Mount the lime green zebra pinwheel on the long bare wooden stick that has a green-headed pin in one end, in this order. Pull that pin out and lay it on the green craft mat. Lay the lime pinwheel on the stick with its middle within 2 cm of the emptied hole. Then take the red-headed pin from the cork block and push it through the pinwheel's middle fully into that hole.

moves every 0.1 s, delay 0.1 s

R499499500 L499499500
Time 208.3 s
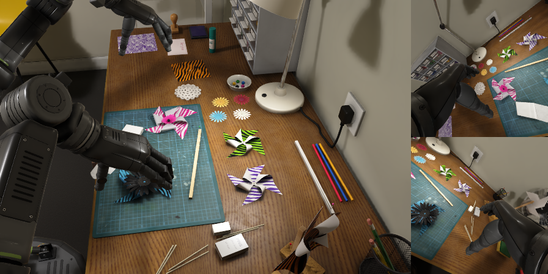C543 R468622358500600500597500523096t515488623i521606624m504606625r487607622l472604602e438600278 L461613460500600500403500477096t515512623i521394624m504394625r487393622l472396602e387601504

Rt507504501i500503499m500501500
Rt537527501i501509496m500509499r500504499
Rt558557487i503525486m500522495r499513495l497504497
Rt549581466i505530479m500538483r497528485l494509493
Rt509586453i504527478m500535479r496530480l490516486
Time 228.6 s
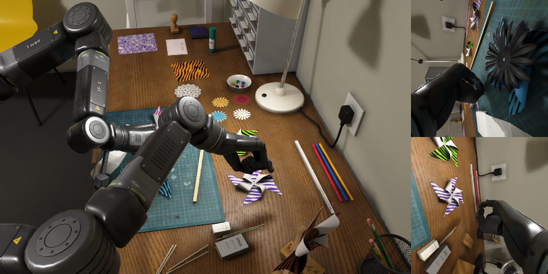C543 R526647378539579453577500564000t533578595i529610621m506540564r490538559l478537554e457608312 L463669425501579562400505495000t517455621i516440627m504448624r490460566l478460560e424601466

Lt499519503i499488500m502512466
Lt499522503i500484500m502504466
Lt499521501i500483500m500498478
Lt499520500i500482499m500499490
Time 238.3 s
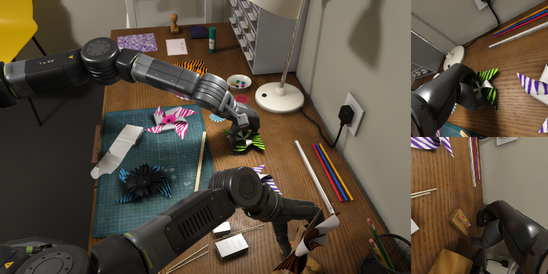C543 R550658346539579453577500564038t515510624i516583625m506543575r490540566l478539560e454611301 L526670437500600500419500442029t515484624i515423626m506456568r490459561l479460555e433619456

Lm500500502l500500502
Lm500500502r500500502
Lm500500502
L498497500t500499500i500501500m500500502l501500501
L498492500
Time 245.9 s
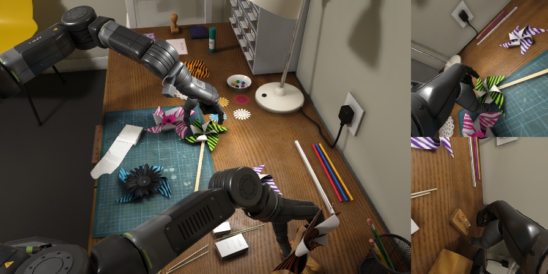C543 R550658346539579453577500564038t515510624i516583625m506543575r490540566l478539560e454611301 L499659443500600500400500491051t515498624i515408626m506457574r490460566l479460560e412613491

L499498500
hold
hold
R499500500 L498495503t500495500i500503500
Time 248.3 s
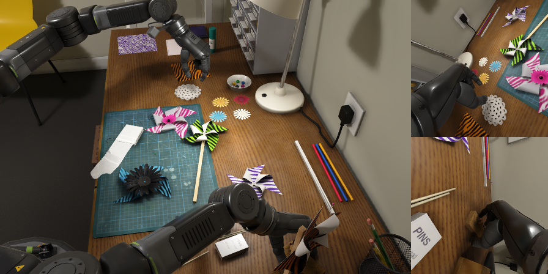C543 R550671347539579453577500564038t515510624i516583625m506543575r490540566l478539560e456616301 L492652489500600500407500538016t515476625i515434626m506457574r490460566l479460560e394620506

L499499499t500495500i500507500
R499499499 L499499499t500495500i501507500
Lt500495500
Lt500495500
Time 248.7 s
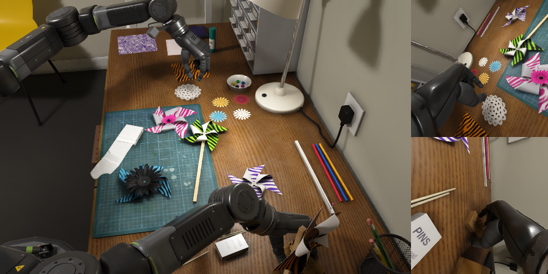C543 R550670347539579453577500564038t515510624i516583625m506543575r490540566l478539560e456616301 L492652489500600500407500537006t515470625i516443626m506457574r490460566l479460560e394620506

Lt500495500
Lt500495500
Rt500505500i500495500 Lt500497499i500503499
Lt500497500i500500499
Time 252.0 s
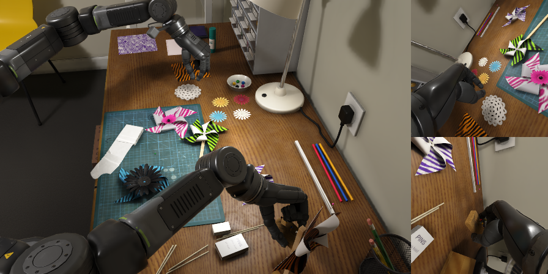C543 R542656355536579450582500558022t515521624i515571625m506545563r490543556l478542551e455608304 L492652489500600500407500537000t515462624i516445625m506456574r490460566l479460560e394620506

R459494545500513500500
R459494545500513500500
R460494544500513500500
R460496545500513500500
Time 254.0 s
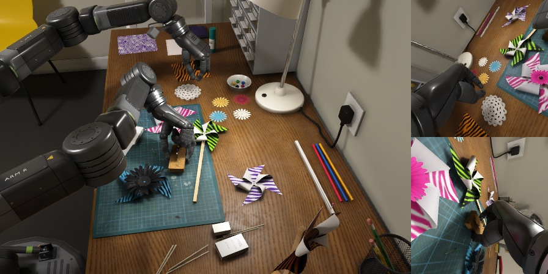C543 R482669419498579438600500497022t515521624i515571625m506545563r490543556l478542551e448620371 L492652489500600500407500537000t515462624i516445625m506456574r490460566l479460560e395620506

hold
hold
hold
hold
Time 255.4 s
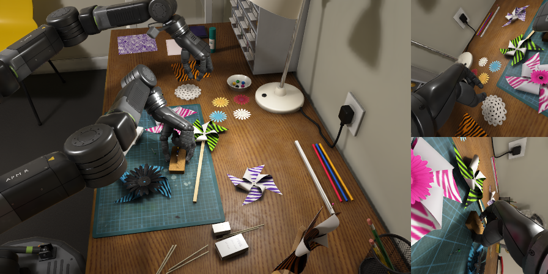C543 R482670419498579438600500497022t514521624i515571625m506545563r490543556l478542551e448620371 L492652489500600500407500537008t515470624i516444625m505451591r490460566l479460560e394620506

Lm500499505
Lm500500504
Lm500500504
Lm500500504
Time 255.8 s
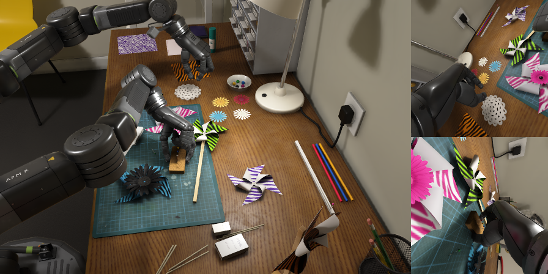C543 R482670419498579438600500497022t514521624i515571625m506545563r490543556l478542551e448620371 L492652489500600500407500537008t515470624i516444625m505449597r490460566l479460560e394620506

Rt500506499i501494499 Lm500499504
Rt500501500i500499500 Lm500499504
Rt500499500i500501500 Lm500499504
Rt500498500i500502500 Lm500499504
Rt500498500i500502500 Lm500499504
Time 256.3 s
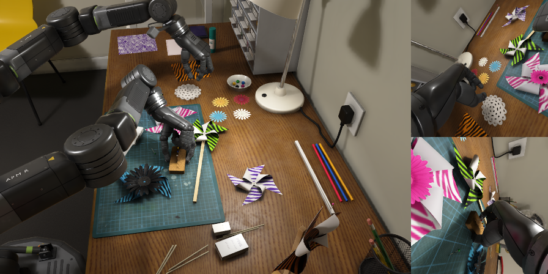C543 R482670419498579438600500497024t514519625i515572625m506545563r490543556l478542551e448620371 L492652489500600500407500537009t515470624i517445625m505448604r490460566l479460560e394620506

Rt500497500i500502500 Lm500498504
Rt500493500i500508500m500499504r500500503l500499503 Lm500498504
Rt501494500m500500506r500499504 Lm500498504
Rm500500506r500498507l501498506 Lm500499504
Rm500500506 Lm500499504
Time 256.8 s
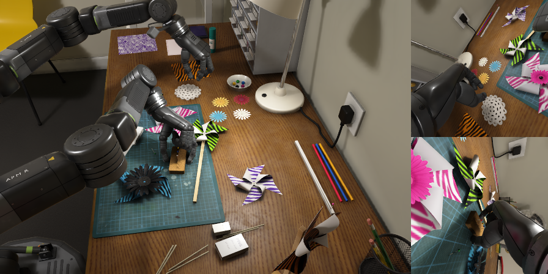C543 R482670419498579438600500497034t514513625i515580625m506544567r490542558l478541553e448620371 L492652489500600500407500537010t515470624i517445625m505446610r490460566l479460560e394620506

Rm500499505r500500504l500500503 Lm499498504
Rr500500502l500500502 Lm499498504
Rt500501500m500500502r500500502 Lm500497504
Lm500497504
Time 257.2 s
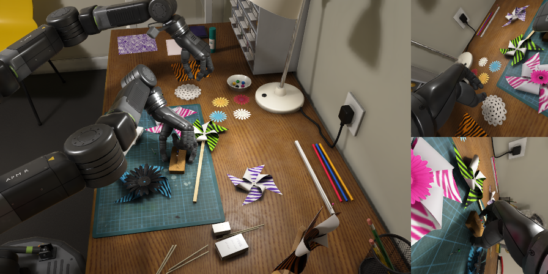C543 R482670419498579438600500497035t515512625i515581625m506543573r490541564l478540558e448620371 L492652489500600500407500537011t515470624i517444625m504444615r490460566l479460560e394620506

R500495499r500500501l501500501 Lm500497504
R500489499 Lm500497503
R499480499 Lm500497503
R498471499 Lm500497503
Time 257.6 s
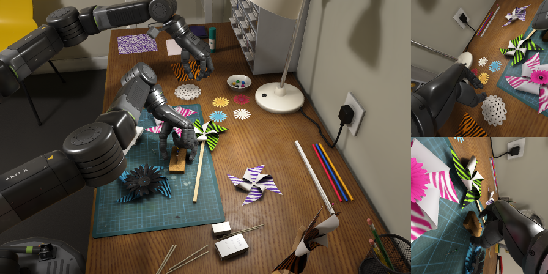C543 R482668419498579438600500497035t515512625i515581625m506544574r490541565l479539559e447619371 L492652489500600500407500537013t515470624i516444625m504440621r490460566l479460560e394620506

R499469498 Lm500497503
R499474498 Lm500497503
R499484498
R499491499
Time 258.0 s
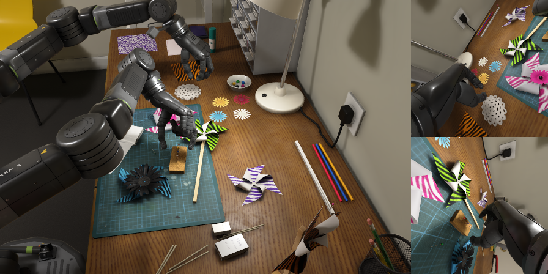C543 R482657419498579438600500497035t515512625i515581625m506544574r490541566l479539559e447614371 L492652489500600500407500537015t515470624i516444625m504436625r490460566l479460560e394620506

hold
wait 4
R500500498
hold
hold
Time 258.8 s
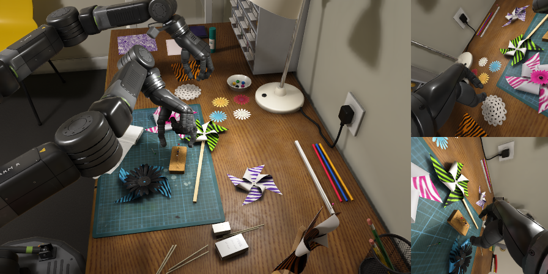C543 R482656419498579438600500497035t515512625i515581625m506544574r490541566l479539559e446612371 L492652489500600500407500537016t515470624i516444625m504435625r490460566l479460560e394620506

hold
Ri500501500
Rt516507501i501511499m500500505r500499501
Rt543529493i503529494m498511532r500497515l500498505
Rt553552477i506547483m497553551r496523547l496506529
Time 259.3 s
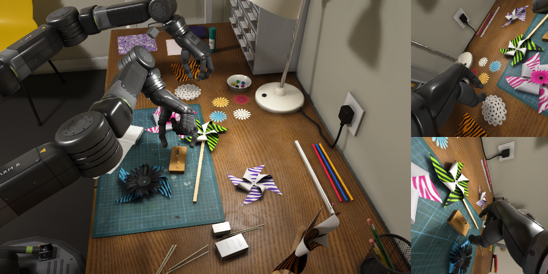C543 R482656419498579438600500497034t525516625i515588625m506543578r490540567l479539559e446613371 L492652489500600500407500537016t515470624i516444625m504435625r490460566l479460560e394620506

Rt535567460i508543479m498597528r493575548l488540544
Rt500565455i509528482m500596493r493604511l476574524
Rl482572498
Rt489517488i503507493m501511492r500526487l496543484
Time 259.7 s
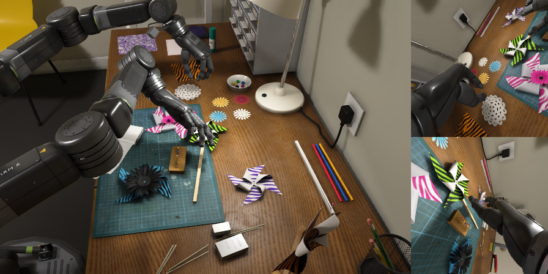C543 R482656419498579438600500497033t569593581i525637603m504644612r483626612l460594603e446613371 L492652489500600500407500537016t515470624i516444625m504435625r490460566l479460560e394620506

Rt494502501i501500500m500493505r500502499l501510493
Rt495492511i502493507m500445521r501478514l503495503
Rt488485516i502479517m501403494r504426510l508457514
Rt479481515i502474518m501407454r507403472l516425491
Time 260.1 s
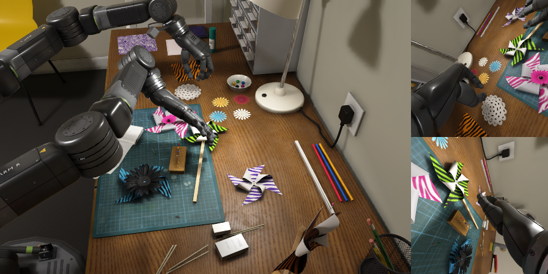C543 R482656419498579438600500497012t556597583i528635605m504613625r484624613l460612594e446613371 L492652489500600500407500537016t515470624i516444625m504435625r490460566l479460560e394620506

Rt479485510m499450439r506430440l516432460
Rt487492503i500488506r503475447l515467454
Rt495496500i500495502l505497474
Rt499498501m501501496l500502493
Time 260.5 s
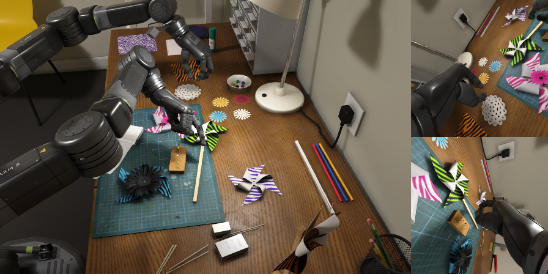C543 R482656419498579438600500497000t534580595i529611621m505540566r490537561l478536560e446613371 L492652489500600500407500537016t515470624i516444625m504435625r490460566l479460560e394620506

R499499498501499500500t499498501l500500497 L499498498
R498498495503495502500t499498500m500500499r500500499l500500497 L498498494500499500500
R497497491506490503500t499499499 L497498489500498500500
R497496488508486504500 L495498480501497499500
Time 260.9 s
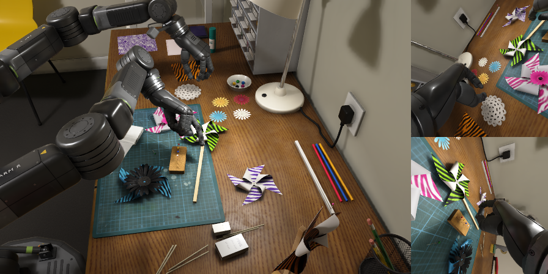C543 R482656418499580440600502501000t533578595i529610621m505540564r490537559l478538555e447612369 L492652488500600500407500537016t515470624i516444625m504435625r490460566l479460560e394620506

R496496487508484505500 L494498473501496499500
R496495487508484506500 L493497469501495499500e498494500
R497495487508483506500e510491462 L493497468501495499500
R497495487509484505500e507488462 L493497468501495499500
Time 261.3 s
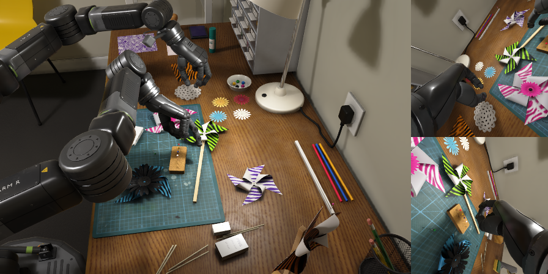C543 R481655414506586450597507523000t533578594i529610621m505540564r490537559l478538555e454610355 L490652478501600501405501531016t515470624i516444625m504435625r490460566l479460560e393619507

R497496487509484505500e506492462 L493498468501495499500
R496496488509484505500e506499461 L493498468500495499500
R497496487509483506500 L493498468501495499500
R497496487509483506500 L494498469501495500500
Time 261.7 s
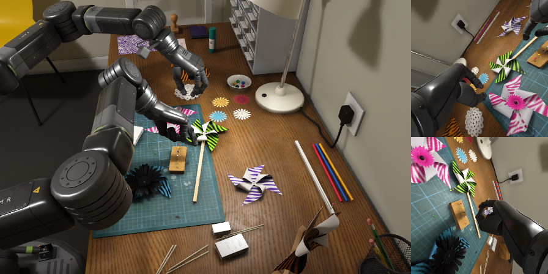C543 R480654410509592462589510545000t533578594i529610621m505540564r490537559l478538555e457606339 L488651465502600502403502525016t515470624i516444625m504435625r490460566l479460560e394616506

R498496487508484505500 L494498468501495500500
R498497488508484505500 L493498468501495500500
R498497488509484505500 L492498468501495499500
R498497488509483506500 L493497468501495499500
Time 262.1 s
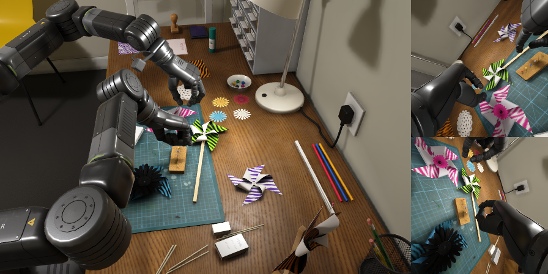C543 R480654406510596474575510565000t533578594i529610621m505540564r490537559l478538555e459610324 L486651453502600504402502518016t515470624i516444625m504435625r490460566l479460560e397613503

R498498488509483505500 L493498468501495499500e514491487
R499498490509484505500 L493498468501495499500e514490486
R498499490508484506500 L493498468501495499500e515491485
R498499491508483506500 L493498469501494499500e516491483
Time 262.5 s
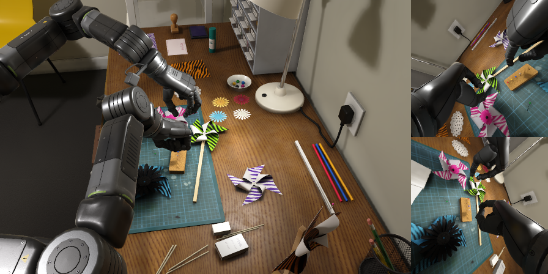C543 R479653402507599488558506581000t533578594i529610621m505540564r490537559l478538555e458616311 L484651441503600506401503511016t515470624i516444625m504435625r490460566l479460560e402610499

R499500491508484505500 L493500469501494500500
R499501490507487504500 L494503471501495499500
R498504490505491503500 L494507475500497499500
R497512491503495502500 L496513485500498500500
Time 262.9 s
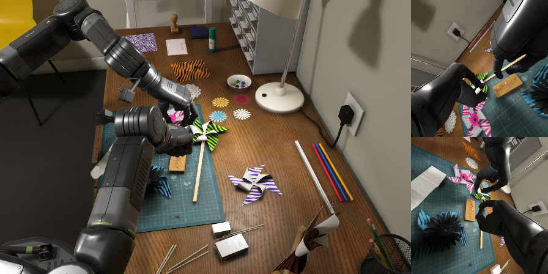C543 R479654399501600498540501592000t533578594i529610621m505540564r490537559l478538555e457622303 L482652429504600507400504504016t515470624i516444625m504435625r490460566l479460560e408607492

R498518494 L497517493
R499519497 L499517498
R499516500 L499512499
R498509500 L499506500
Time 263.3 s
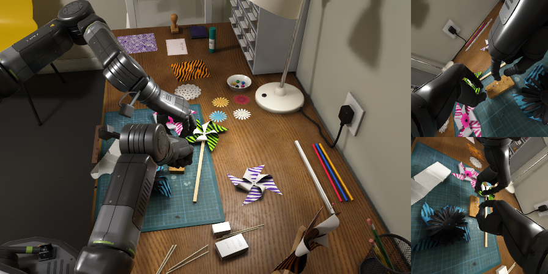C543 R479660397500600500537500593000t533578594i529610621m505540564r490537559l478538555e456627298 L481658426504600507400503502016t515470624i516444625m504435625r490460566l479460560e411609490

hold
L499499500
hold
R500499500
hold
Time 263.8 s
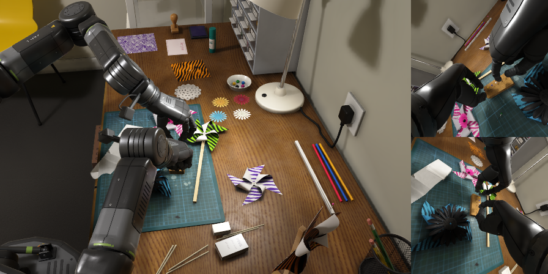C543 R478662397500600500538500593000t533578594i529610621m505540564r490537559l478538555e456628298 L481659426504600507400503503016t515470624i516444625m504435625r490460566l479460560e411610490

hold
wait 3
R499498501 L499498501
hold
hold
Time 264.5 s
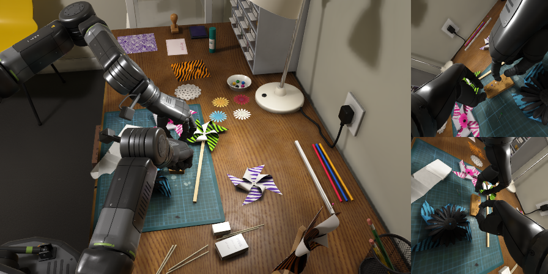C543 R478662397500600500538500593000t533578594i529610621m505540564r490537559l478538555e456628298 L481659426504600507400503503016t515470624i516444625m504435625r490460566l479460560e411610490

hold
R500503500
R500507501
R500511501
R500511501
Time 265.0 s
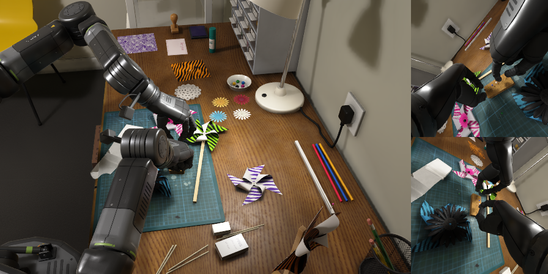C543 R479664397500600500538500593000t533578594i529610621m505540564r490537559l478538555e456629299 L481659426504600507400503503016t515470624i516444625m504435625r490460566l479460560e411610491

R500509500
R499506499
R499504499
R499504499
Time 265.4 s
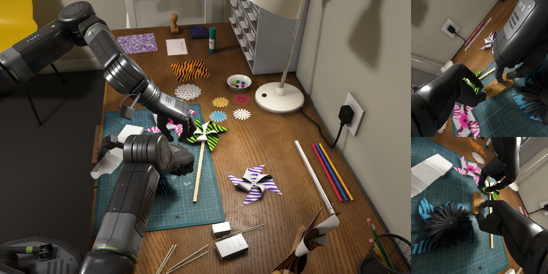C543 R479667397500600500538500593000t533578594i529610621m505540564r490537559l478538555e456631298 L481659426504600507400503503016t515470624i516444625m504435625r490460566l479460560e411610491

R499505499
R498506498
R498507498
R498508499i499497501
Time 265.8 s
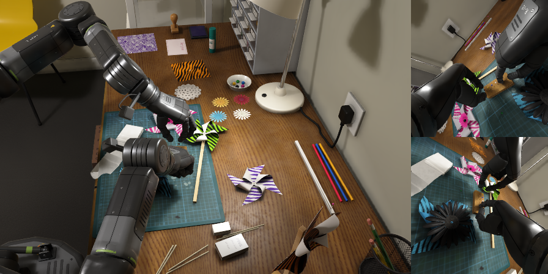C543 R479669397501600501538499593000t533578594i529612620m505540564r490537559l478538555e456632298 L481659426504600507400503503016t515470624i516444625m504435625r490460566l479460560e411610491

R499507499i499495502 L500499500
hold
hold
Ri499493503
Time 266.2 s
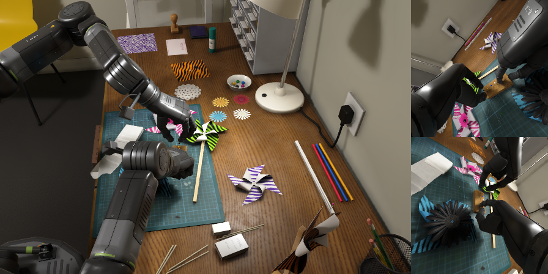C543 R479669397501600503538497593000t533578594i529615619m505540564r490537559l478538555e456633297 L481659426504600507400503503016t515470624i516444625m504435625r490460566l479460560e411610490

Ri499492503
L501501501
R498505499i498491504 L503505501
L504509502
Ri498490504 L503511501e502504499
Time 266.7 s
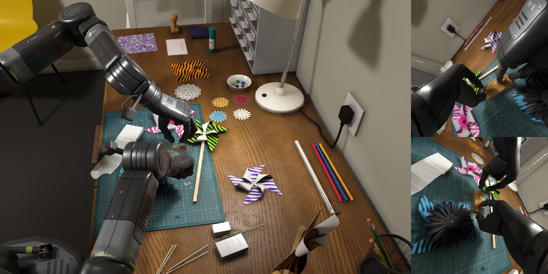C543 R479669397501600503538497593000t533578594i529615619m505540564r490537559l478538555e456633297 L482661426504600507400503502016t515470624i516444625m504435625r490460566l479460560e412611490

Ri499488504 L500510501
Ri498487505 L498508500
Ri498487504 L496506500
Ri498487505 L495504500
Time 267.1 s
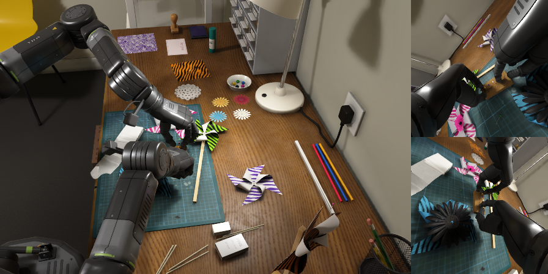C543 R479669397501600503538497593000t533578594i529613620m505540564r490537559l478538555e455633297 L482665427504600507400503503016t515470624i516444625m504435625r490460566l479460560e412612491

Ri499487504 L495501500
Ri499487504 L497500500
hold
Ri498488504
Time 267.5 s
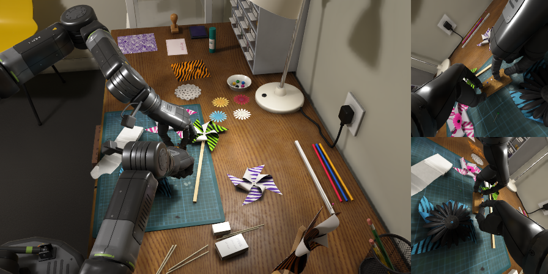C543 R479669397501600504538496593000t533578594i529610621m505540564r490537559l478538555e455633297 L481666427504600507400503503016t515470624i516444625m504435625r490460566l479460560e412613491

Ri498488504
Lt499496501m500503500
Lt499494500
Lt500493499m499503500
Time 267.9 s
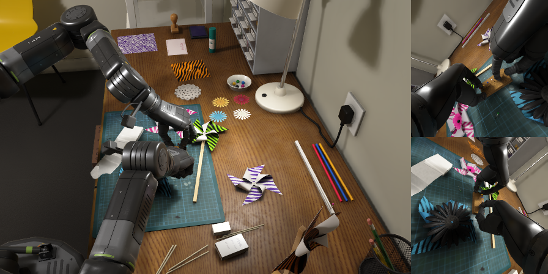C543 R479669397501600504538496593000t533578594i529610621m505540564r490537559l478538555e455633297 L481666427504600507400503503013t515468625i516444625m504437625r490460566l479460560e412613491

Lt501490498m500503500
Lt501491498m500503500
Ri498488503 Lt501492499m500504500
Lt501495499m500504499
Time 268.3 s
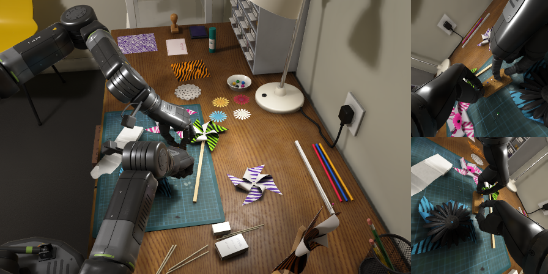C543 R479669397501600504538496593000t533578594i529610621m505540564r490537559l478538555e455633297 L481666427504600507400503503001t515458623i516444625m504440625r490460566l479460560e412613491

Lt502493498m500504499
Lt502492497m500505499
Lt502491497
Lt501491497i500501500m500504499
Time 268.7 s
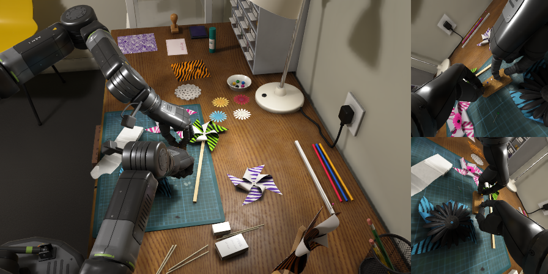C543 R479669397501600504538496593000t533578594i529610621m505540564r490537559l478538555e455633297 L481666427504600507400503503000t517455622i516443626m504445625r490460566l479460560e412613491

Lt500492497
Ri498487504 Lt498497498m501502499
hold
hold
L499498501500500494500
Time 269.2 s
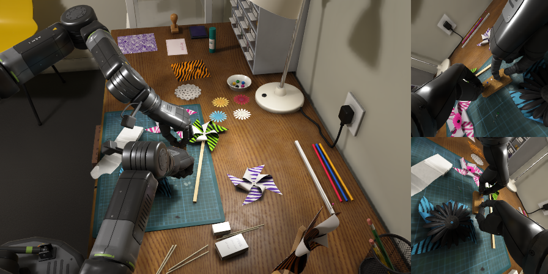C543 R479669397501600504538496593000t533578594i529610621m505540564r490537559l478538555e455633297 L481666427504600507400503503000t518450621i516443626m504447624r490460566l479460560e412613491

L498498501500501489500
L498496500499501487500
L498494500499501489500t497505502
L499491500499501493500t496508503m500502498
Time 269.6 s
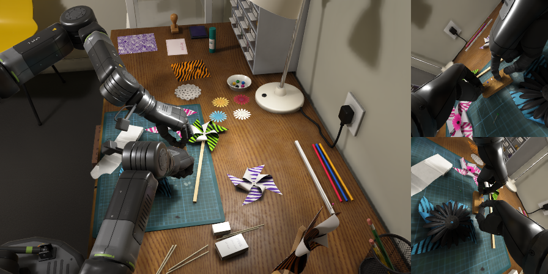C543 R479669397501600504538496593000t533578594i529610621m505540564r490537559l478538555e455633297 L481666427515599507401515503000t518451621i516443626m504447624r490460566l479460560e410615493

L499490500t494508503m500503498
L500487500500500500500t493506501m500504498
L500486500501499502500t494502500m500502499e500489497
L501481500501499507500t500497499m500500501e502484493
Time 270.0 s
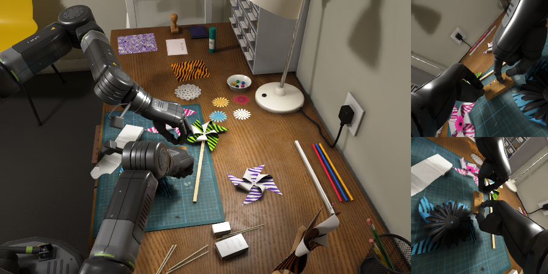C543 R479669397501600504538496593000t533578594i529610621m505540564r490537559l478538555e455633297 L481662427521598506402521504000t513460624i516444625m504449623r490460566l479460560e408614495

L501477499501499511500t504495498m500499501e504482490
L501478499500499512500e504484490
L500483499500500510500t503496499
L500489499500500506500
